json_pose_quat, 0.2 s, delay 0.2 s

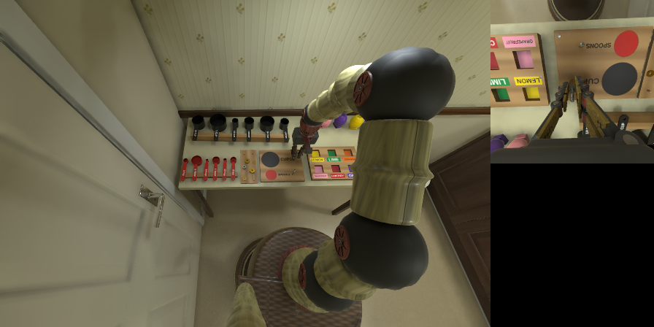R 529 2 55, -1 0 -100, -12 99 0, 13. Camera 41 198 866, 46 4 -89, 10 -100 0
{"arm": {"position": [0.529, 0.002, 0.055], "rotation": [0.006, 0.058, -0.998, 0.001], "gripper": 0.013}}

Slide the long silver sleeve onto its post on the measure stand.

{"arm": {"position": [0.528, 0.002, 0.056], "rotation": [0.006, 0.058, -0.998, 0.000], "gripper": 0.029}}
